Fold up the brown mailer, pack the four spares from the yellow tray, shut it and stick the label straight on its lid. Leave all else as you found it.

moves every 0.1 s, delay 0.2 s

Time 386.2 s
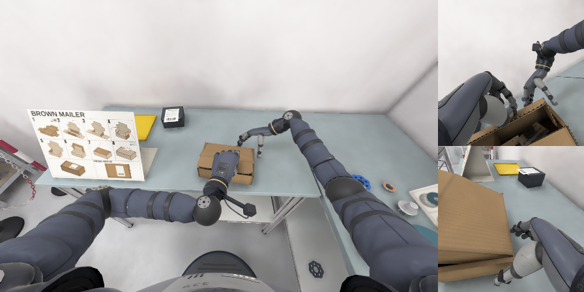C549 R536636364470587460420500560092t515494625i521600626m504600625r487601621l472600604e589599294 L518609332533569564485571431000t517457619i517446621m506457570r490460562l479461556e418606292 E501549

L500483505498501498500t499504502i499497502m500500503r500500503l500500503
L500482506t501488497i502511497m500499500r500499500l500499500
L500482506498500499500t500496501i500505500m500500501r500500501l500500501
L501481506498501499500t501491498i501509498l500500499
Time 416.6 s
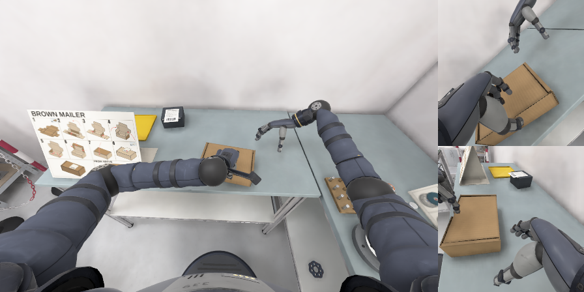C549 R556623363469587461423500563091t515494625i521600625m504600625r487601621l472600604e600594292 L514621331511599513470516406032t515486624i515420626m506457574r490460566l478461559e421595304 E501549

hold
hold
hold
R499496492505497500500t500503500i500494500m500495500r500494500l500499500 L489499503t500496500i500505500
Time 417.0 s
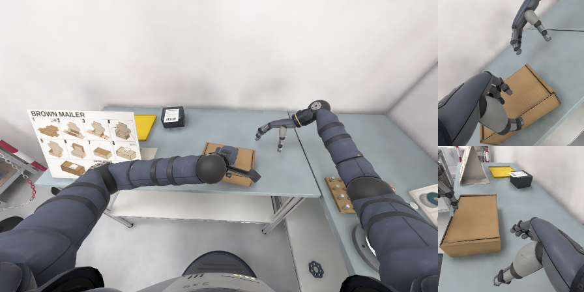C549 R556623363469587461422500563091t515494625i521600625m504600625r487601621l472600604e600594292 L514620331511599513470515406032t515486624i515420626m506457574r490460566l478461559e421594304 E501549

R497491482512493499500 L476497507
R495485469520489497500t500503500i500495500m500495500r500494500l500501500e526509469 L459495511t500496500i500505500
R494480460525485497500t500503500i500495500m500495500r500494500l500497502 L445493516t500496500i500505500
R494482464522486497500t500503500i500495500m500495500r500494500l500490505 L439492518t500496500e442476474
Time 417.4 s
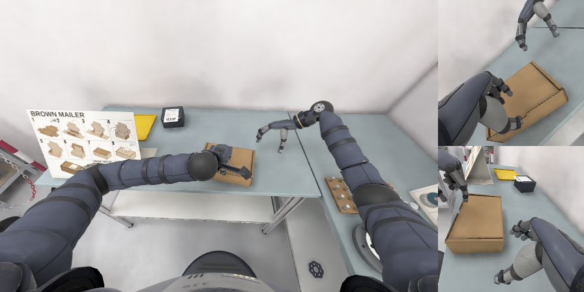C549 R555619354475595479415490551082t515497625i521594625m504595625r487595621l472600604e606597283 L500619334511599513470515406026t515482624i515425626m506457574r490460566l478461559e411592300 E501549

R495488475516490498500t500503500i500495500m500495500r500494500l500499501 L438493519t500499500i500502500e444472470
R498495488508495500500t500503499i500495500m500495500r500495500l500497501 L438493520t500491499i501511498m500500499r500499499l501500499
Ri500495500m500495500r500494500l500497501 L440493521t500499500i500501500m499500500r500499500l501500500
Rt500503500i500495500m500495500r500495500l500499501 L448496527503498500500i500499500
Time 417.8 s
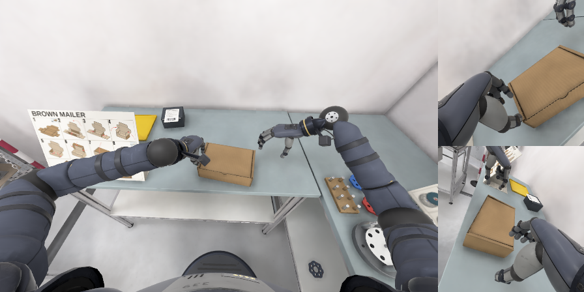C549 R553614346479598496409483538073t515501625i521588625m504589625r487588621l472596607e614598273 L476616342511599513470516406020t515479624i515430625m506457574r490460566l478461559e387581288 E501549

Rt500506500i500495500m500495500r500495500l500493502 L458500534507495500500m500500501r500500501l500500501
Rt500506500i500495500m500495500r500495500l500492501 L473505545512492499500t500501500
Ri500495500m500495500r500495500l500494501 L485510555517490499500e511516506
Rt500505500i500495500m500495500r500495500 L492513560519489500500e520524513
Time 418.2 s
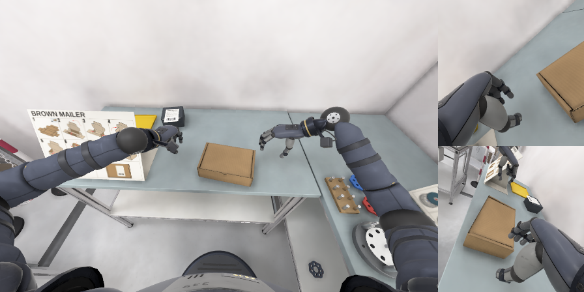C549 R553614346479598495409482538061t515506624i521582625m504583625r487582621l473587610e614598273 L458615358511597524477526406020t515478624i515429625m506457574r490460566l479461560e379577279 E501549

Rt500505500i500495500m500495500r500495500l500497499 L494513560520488500500e526531514
Rt500505500i500495500m500495500r500495500 L491514555522488499500e528536509
Rt500505500i500495500m500495500r500495500l500495500 L487515547523489499500e528538502
Rt500505500i500495500m500495500r500495500l500494500 L482516533523490500500e526539493
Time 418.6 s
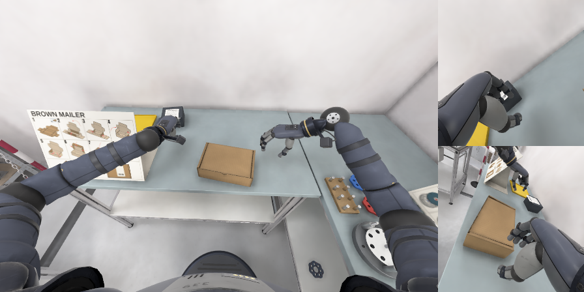C549 R553614346479598495409482538048t515512624i521575625m504576625r487575621l473582609e613598273 L452621388504583556494556417020t515478624i515429625m506457575r490460566l479461560e388589284 E501549

Rt500505500i500495500m500495500r500495500l500494500 L478518522524490500500e524538487
Rt500505500i500495500m500495500r500495500l500495500 L476519516524491500500e524533488
Rt500505500i500495500m500495500r500495500l500495500 L476519515523492501500e525527494
Rt500505500i500495500m500495500r500495500l500495500 L483515511518494501500
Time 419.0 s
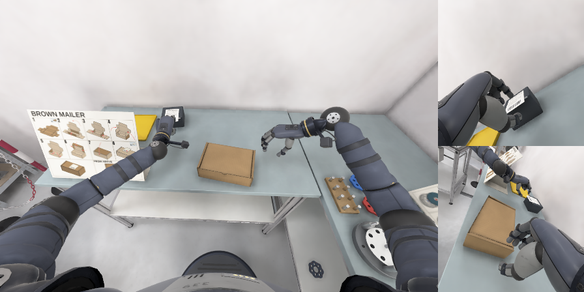C549 R553614346479598495409482538036t515518624i521569625m504570625r487569621l473575609e613598273 L441628399494560580503580441020t515478624i515429625m506457575r490460566l479461560e399604280 E501549

Rt500505500i500495500m500495500r500495500l500495500 L492509506511496500500
Rt500505500i500495500m500495500r500495500l500495500 L497503503506498500500
Rt499505500i500495500m500495500r500495500l500495500
Rt499505500i500495500m500495500r500495500l500495500
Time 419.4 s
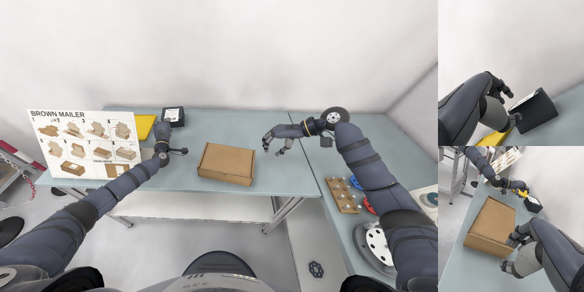C549 R553614346479598495409482538024t516524624i521563625m504564625r487562621l473569609e613598273 L437631402490547588505588453020t515478624i515429625m506457575r490460566l479461560e405609280 E501549

Rt500505500i500495500m500495500r500495500l500495500
Rt500505500i500495500m500495500r500495500l500495500 L500500500
Rt500505500i500494500m500495500r500495500l500496500
Rt500505500i500494500m500495500r500495500l500496500
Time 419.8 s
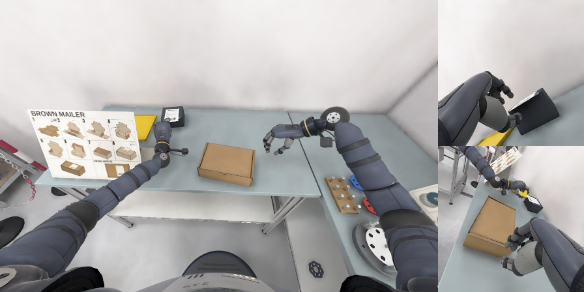C549 R553614346479598495409482538013t515530624i521557626m504558626r487556622l473563609e613598273 L437631402490547588505588453020t515478624i515429625m506457575r490460566l479461560e405609281 E501549

Rt500505500i500495500m500494500r500495500l500496500
Rt500505500m500495500r500497500l500496500
Rt500505500l500495500
Rt500505500l500495500 L499500503
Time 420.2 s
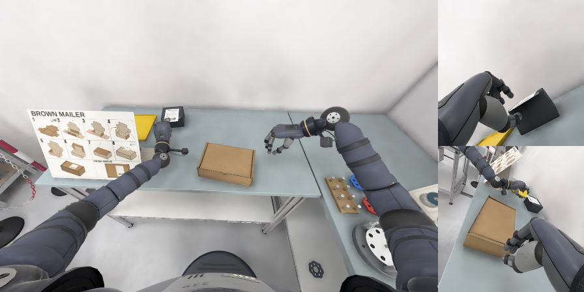C549 R553614346479598495409482538002t515535624i521551626m504552626r487551622l473559609e613598273 L437631402490547588505588453020t515478624i515429625m506457575r490460566l479461560e405609281 E501549

Rt500505500l500496500 L499501507
Rt500505500 L498502514
Rt500507498i500496499m500498499 L497503520t500498500i500501500
Rt502519492i499489495m500495497 L497503521t500495500i500505500
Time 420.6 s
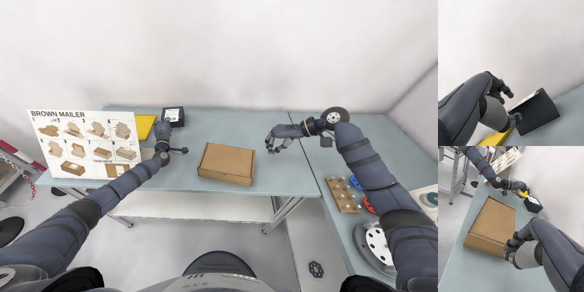C549 R553614346479598495409482538000t515540625i521551626m504551626r487551622l473554609e613598273 L437631405490547588505588454020t515478624i515429625m506457575r490460566l479461560e407608283 E501549

Rt503524488i498485493m500493496 L498502519
Rt503519491i498488494m500495497 L498501514t500496500i500505500
Rt502511496i500491497m500497499 L498501510t500496500i500505500
Rt502501499i503496499m501500500 L500501506i500505500
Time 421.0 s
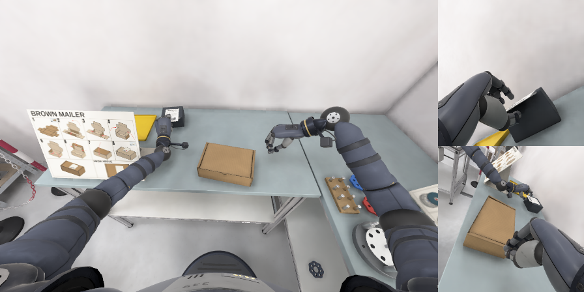C549 R553614346479598495409482538000t513544623i518552626m504549625r487551622l473553609e613598273 L435632413490547588505588454013t515473624i516433625m506457575r490460566l479461560e413606290 E501549

Rt501499500i502497499m500501500 L500500502t500496500i500505500
Lt500496500i500505500
Li500505500
Rm500499500 Lt500496500i501506500
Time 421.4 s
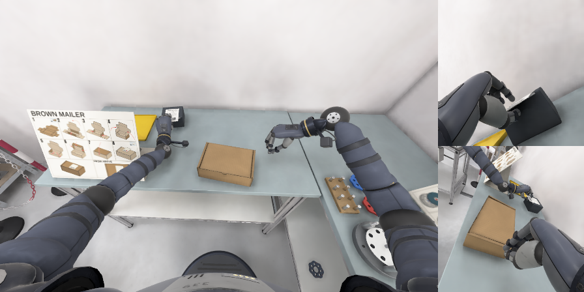C549 R553614346479598495409482538000t514542623i522551626m504550625r487551622l473553609e613598273 L435633415490547588505588454006t515469624i516439626m506457575r490460566l479461560e414605291 E501549

Lt500496500i501506500
Lt500496500i501506500
Lt499496500i500505499
Lt499496500i500502499
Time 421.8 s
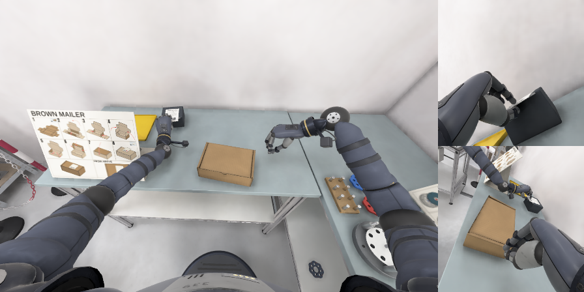C549 R553614346479598495409482538000t514542623i522551626m504550625r487551622l473553609e613598273 L435633415490547588505588453000t516464624i516446626m506457575r490460566l479461560e414605291 E501549

Lt500499500i501504499
Lt501491497i502512496m500500498r500500498l500500498
Lt502484494i503520492m500500497r500500497l501500497
Lt502480491i504523489m500500497
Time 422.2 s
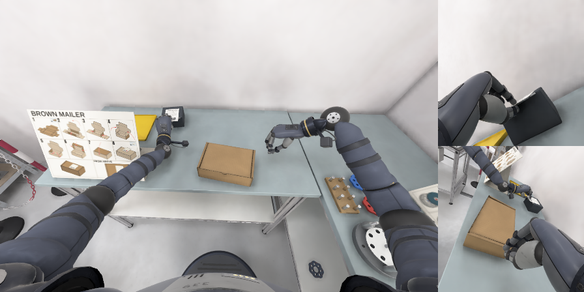C549 R553614346479598495409482538000t514542623i522551626m504550625r487551622l473553609e613598273 L435633415490547588505588454000t515462624i517448626m506457574r490460566l479461559e414605291 E501549

Lt502482492m500500497r500500497l501499497
Li502523489m500500497r500500497
L500502500499500500500i503522490m500500497l500500498
L500501499m500500497r500500497l500500498
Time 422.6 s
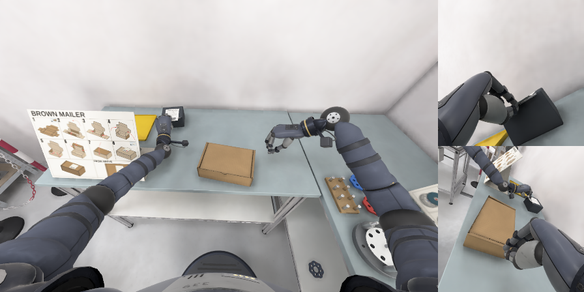C549 R553614346479598495409482538000t514542623i522551626m504550625r487551622l473553609e613598273 L435632415489546588506589454000t515460623i517449625m506456570r491460562l479460555e414605291 E501549

L500499497m500500497l500500498
L501496494
L501491491m500500497r499499497l500499498
L502484484
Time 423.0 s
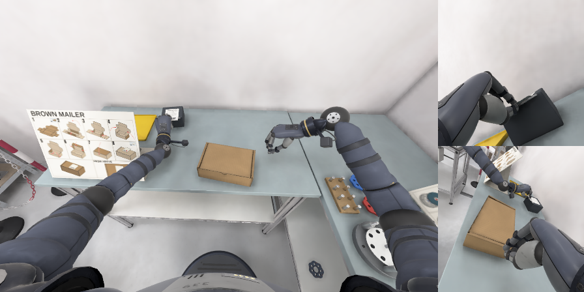C549 R553615346479598495409482538000t514542623i522551626m504550625r487551622l473553609e613598272 L435631414489547588506588453000t515460623i517450625m506456566r491460559l479460553e413605290 E501549

L502479481
L502477481t503483493m500499498r500499499l500499499
L503477480
Rt501502500 L503479481e482496488
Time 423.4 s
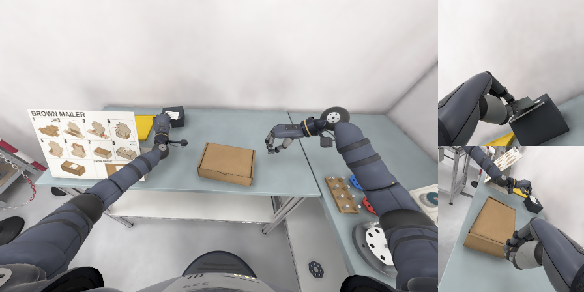C549 R553614346479598495409482538000t514542623i522551626m504550625r487551622l473553609e613598273 L436623407489547588506588453000t515459623i517450625m506456564r490459557l479459552e406607284 E501549

Rt501503500i499497499 L502482484r500499499
L501489490
L500496497
hold
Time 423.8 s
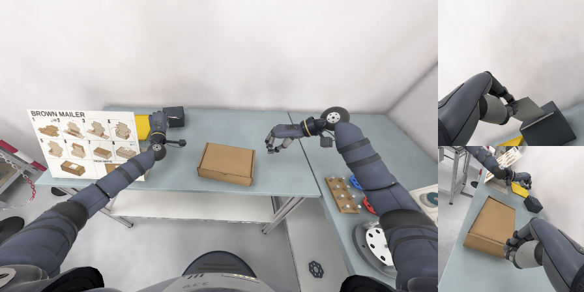C549 R553614346479598495409482538000t515542624i521552626m504550625r487551622l473553609e613598273 L437615400489547588506588453000t515459623i517450625m506455563r490458556l478459551e400605279 E501549

hold
R489503503t501502499 L507498492501502500500
R478506507 L515496481503505500500
R474508509 L524495468505509500500
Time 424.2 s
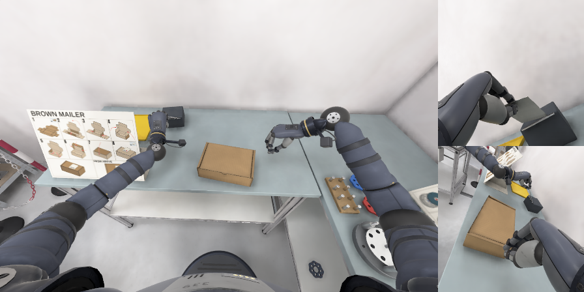C549 R550615347479598495409482538000t515542624i521552626m504550625r487551622l473553609e612599274 L439615398491546588504589454000t515459623i517450625m506455563r490458556l478459551e399605278 E501549

R475507509 L532493458506512499500
R485504505 L537491454507514499500t505483493r500499499e487500480
L539491453508514499500e489499483
L541493455507512499500
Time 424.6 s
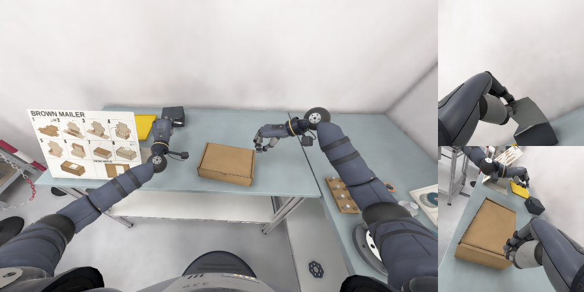C549 R542618350479598495409482538000t515542624i521551626m504550625r487551622l473553609e607601279 L454611379508537592498593463000t515459623i517450625m506455563r490457556l478459551e394607270 E501549

L541496459506510499500
R500500500i500497499 L543500466506507497500
L545504472505503496500
L546505476504500495500
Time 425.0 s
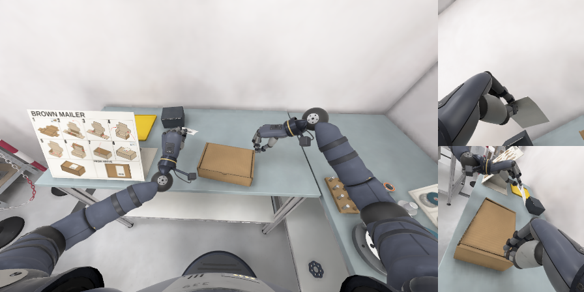C549 R542618350479598495409482538000t515542624i521551626m504550625r487551622l473553609e607601279 L471610364520530593496596471000t515459623i517450625m506455563r490457556l478459551e395611264 E501549

L547505477504499495500e535522500
L546506477504499495500
L545506477504499495500
L546507477504499495500
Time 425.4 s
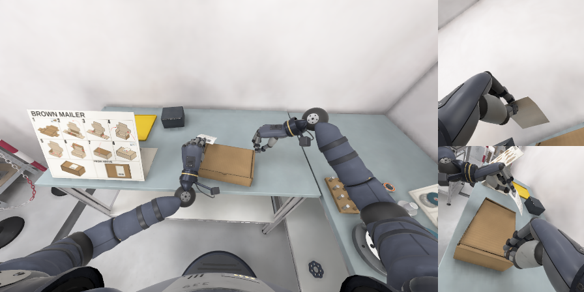C549 R542618350479598495409482538000t515542624i522551626m504550625r487551622l473553609e606601279 L494612352521521595504597477000t515459623i517450625m506455563r490457556l478459551e411621263 E501549

L544506478504500495500
L536504481503500496500
L526503486502500497500
L514502493501500498500
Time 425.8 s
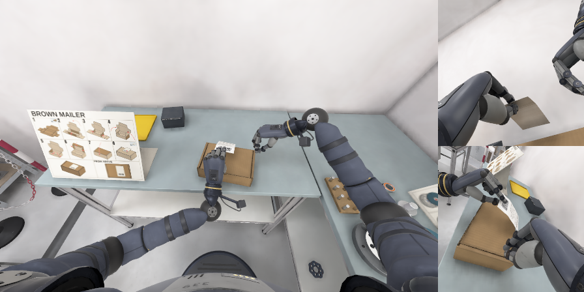C549 R542618350479598495409482538000t515542624i522551626m504550625r487551622l473553609e606601279 L510614344522515596511598482000t515459623i517450625m506455563r490457556l478459551e427627262 E501549

hold
hold
hold
hold
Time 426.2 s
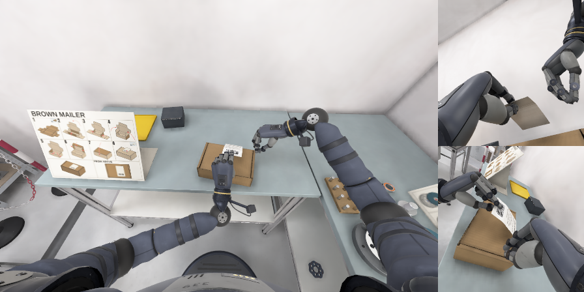C549 R542618350479598495409482538000t515542624i522551626m504550625r487551622l473553609e607601278 L514615342522514597512598483000t515459623i517450625m506455563r490457556l478459551e431628261 E501549

L500500500
L500502500
L499504500
L499507499500501500500
L499511499
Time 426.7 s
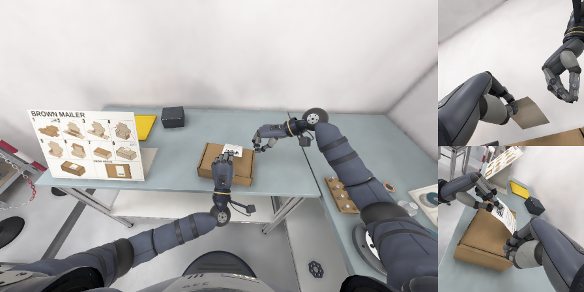C549 R542618350479598495409482538000t515542624i522551626m504550625r487551622l473553609e606601278 L513615342522514597512598483000t515459623i517450625m506455563r490457556l478459551e431628261 E501549

L499512499500501500500
L500511499499501500500
L499510498497500501500
L499509497494500501500
